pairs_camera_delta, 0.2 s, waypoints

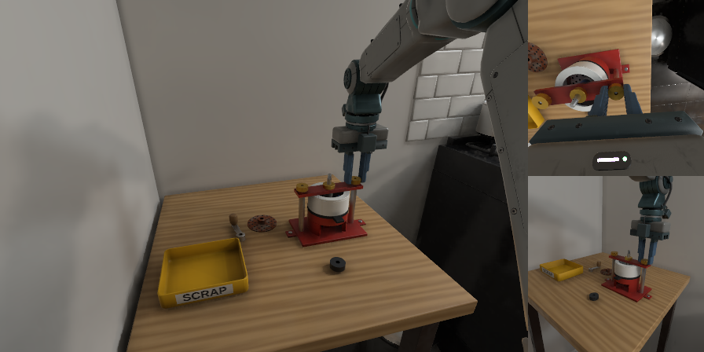R 216 3 649, 4 91 40, 99 -10 13, 25. Camera 407, -4 -91 -41

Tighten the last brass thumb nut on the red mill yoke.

position x=+0 y=+0 z=-1 rotation rx=+2.0 ry=+50.3 rz=+21.5 grip=-8
